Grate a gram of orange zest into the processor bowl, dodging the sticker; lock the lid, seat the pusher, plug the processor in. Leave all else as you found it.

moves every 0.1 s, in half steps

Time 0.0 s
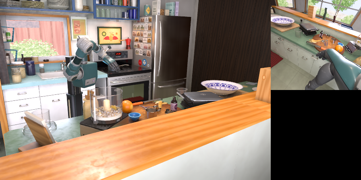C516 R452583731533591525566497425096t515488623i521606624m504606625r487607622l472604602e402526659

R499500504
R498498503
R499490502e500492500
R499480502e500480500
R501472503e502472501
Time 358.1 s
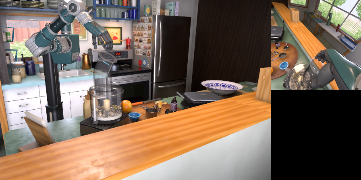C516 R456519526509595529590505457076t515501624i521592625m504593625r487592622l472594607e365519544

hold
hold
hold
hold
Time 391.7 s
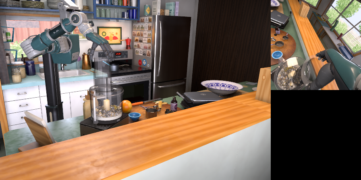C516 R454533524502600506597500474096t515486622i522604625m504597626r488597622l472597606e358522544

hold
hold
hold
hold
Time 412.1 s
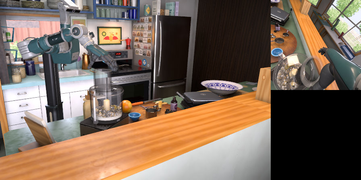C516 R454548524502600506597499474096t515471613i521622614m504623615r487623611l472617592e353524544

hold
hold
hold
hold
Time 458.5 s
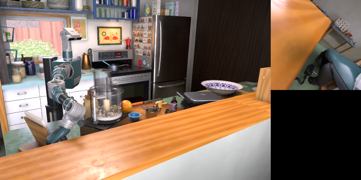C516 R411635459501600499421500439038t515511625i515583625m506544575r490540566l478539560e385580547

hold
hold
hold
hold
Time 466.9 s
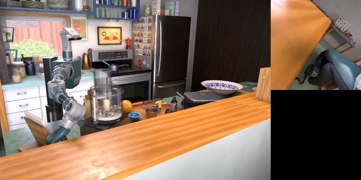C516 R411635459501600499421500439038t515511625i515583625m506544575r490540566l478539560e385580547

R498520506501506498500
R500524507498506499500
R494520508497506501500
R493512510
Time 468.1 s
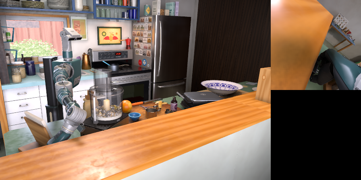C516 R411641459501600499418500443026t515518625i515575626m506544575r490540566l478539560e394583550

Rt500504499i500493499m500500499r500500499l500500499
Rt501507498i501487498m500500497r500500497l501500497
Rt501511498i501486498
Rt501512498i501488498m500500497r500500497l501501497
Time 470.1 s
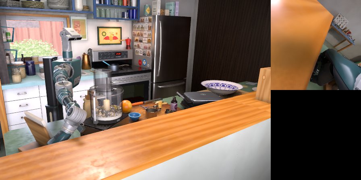C516 R411641459501600499418500443027t515518624i515573625m506545563r490542556l478542551e394583550

hold
hold
hold
hold
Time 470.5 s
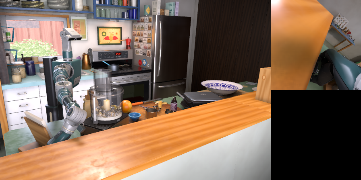C516 R411641459501600499418500443027t515518624i515573625m506545563r490542556l478542551e394583550

hold
hold
hold
hold
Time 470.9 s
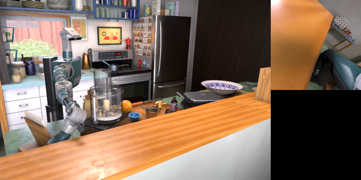C516 R411641459501600499418500443027t515518624i515573625m506545563r490542556l478542551e394583550

hold
hold
hold
R498498511500490500500
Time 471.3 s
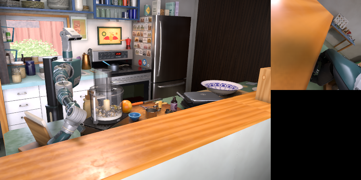C516 R411641459501600499418500443027t515518624i515573625m506545563r490542556l478542551e394583550

R499496512500480500500
R496494514500476500500
R500494514501472498500
R504492512501468498500
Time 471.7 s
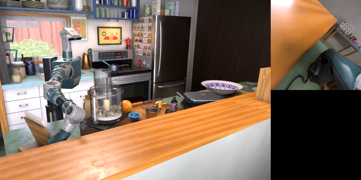C516 R412640460501600499429500430027t515518624i515573625m506545563r490542556l478542551e377582545

R505492511500466500500
R505494511500464500500
R504494512501464498500
R502496511501466498500
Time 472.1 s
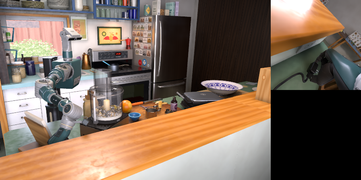C516 R414639461501600499450500413023t516520624i515572625m506545563r490542556l478542551e366578544

R502496511500466500500i501488498r500501499
R504498512500464500500
R503500509498464499500
R502502511499466497500
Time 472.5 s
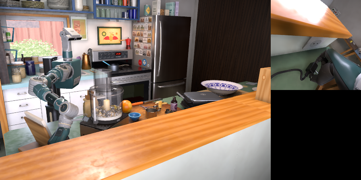C516 R415640463501600499475500403023t516520624i515571625m506545563r490543556l478542551e358575544

R504502512501466498500
R504502512500466500500
R504504512500466500500
R503504509500468500500
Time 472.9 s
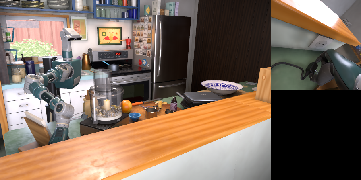C516 R416640464502600500500500400023t516521624i515572625m506545563r490543555l478542551e353572544

R502504508500478500500
hold
hold
Rt498509498
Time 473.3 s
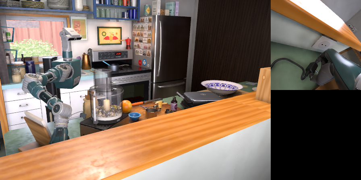C516 R416640465502600500510500400023t517521624i515572625m506545563r490543555l478542551e352572544

hold
hold
hold
hold
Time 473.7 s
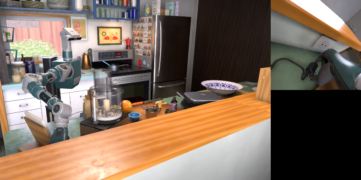C516 R416640465502600500510500400023t516521624i515572625m506545563r490543555l478542551e352572544

hold
hold
hold
hold
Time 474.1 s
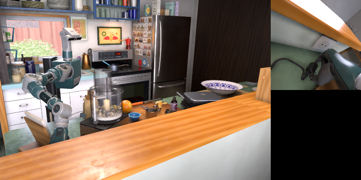C516 R416640465502600500510500400023t516521624i515572625m506545563r490543555l478542551e352572544

hold
hold
hold
hold
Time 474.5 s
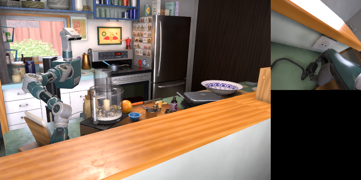C516 R416640465502600500510500400023t516521624i515572625m506545563r490543555l478542551e352572544

hold
Rt497509499i502487497
hold
hold
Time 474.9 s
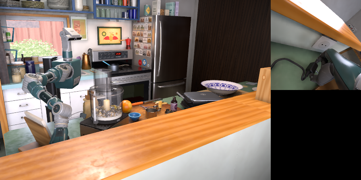C516 R416640465502600500510500400023t515521624i515571625m506545563r490543555l478542551e352572544

hold
hold
hold
hold
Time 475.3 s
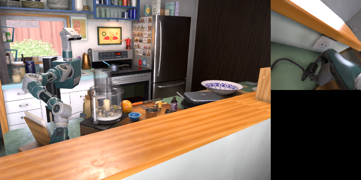C516 R416640465502600500510500400023t515520624i515571625m506545563r490543555l478542551e352572544

hold
hold
hold
hold
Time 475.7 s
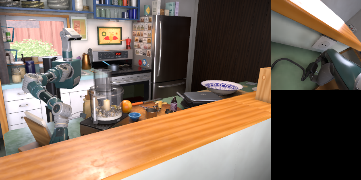C516 R416640465502600500510500400023t515520624i515571625m506545563r490543555l478542551e352572544

hold
hold
hold
hold
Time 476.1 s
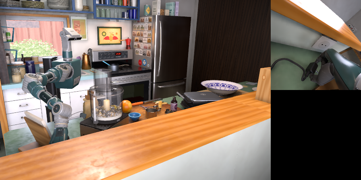C516 R416640465502600500510500400023t515520624i515571625m506545563r490543555l478542551e352572544

hold
Rt500510498
hold
hold
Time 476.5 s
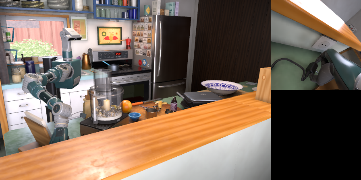C516 R416640465502600500510500400023t515521624i515571625m506545563r490543555l478542551e352572544

hold
hold
hold
hold
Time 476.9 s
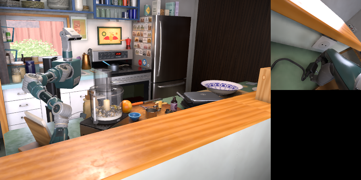C516 R416640465502600500510500400023t515521624i515572625m506545563r490543555l478542551e352572544

hold
hold
hold
hold
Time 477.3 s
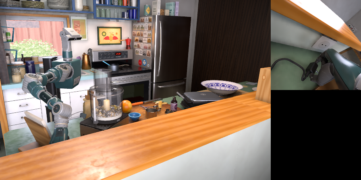C516 R416640465502600500510500400023t515521624i515572625m506545563r490543555l478542551e352572544

hold
hold
hold
hold
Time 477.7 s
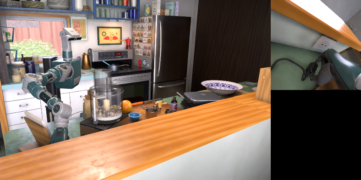C516 R416640465502600500510500400023t515521624i515572625m506545563r490543555l478542551e352572544

hold
hold
hold
hold
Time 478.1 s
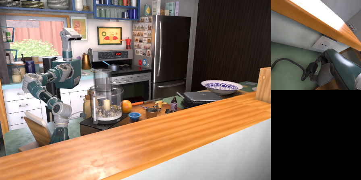C516 R416640465502600500510500400023t515521624i515572625m506545563r490543555l478542551e352572544

hold
hold
hold
hold
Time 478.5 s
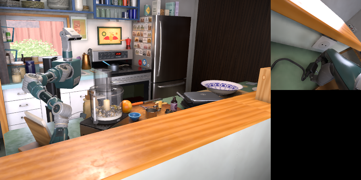C516 R416640465502600500510500400023t515521624i515572625m506545563r490543555l478542551e352572544

hold
hold
hold
hold
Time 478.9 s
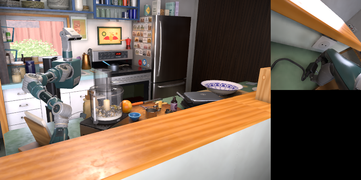C516 R416640465502600500510500400023t515521624i515572625m506545563r490543555l478542551e352572544

hold
hold
hold
hold
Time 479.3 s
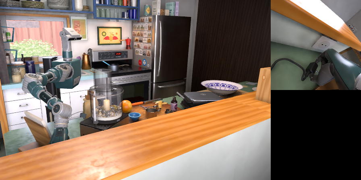C516 R416640465502600500510500400023t515521624i515572625m506545563r490543555l478542551e352572544

hold
hold
hold
hold
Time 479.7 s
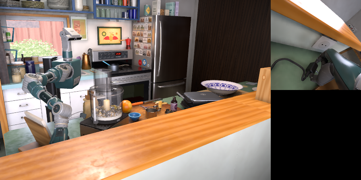C516 R416640465502600500510500400023t515521624i515572625m506545563r490543555l478542551e352572544

hold
hold
hold
hold
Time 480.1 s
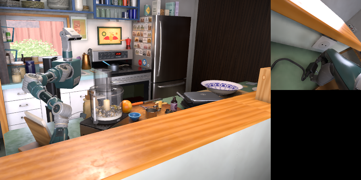C516 R416640465502600500510500400023t515521624i515572625m506545563r490543555l478542551e352572544

hold
Rt500509499i502487497
hold
R497504501499502512500t500507500i502489498
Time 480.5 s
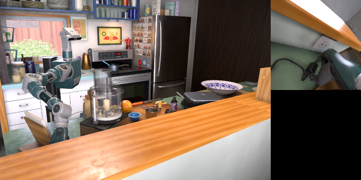C516 R416640465502600500510500400023t515520624i515571625m506545563r490543555l478542551e352572544

R494504498498504521500t499507499
R494504498498504525500t499507499i501491498
R492504497497502527500
R492504497497502527500i501493499
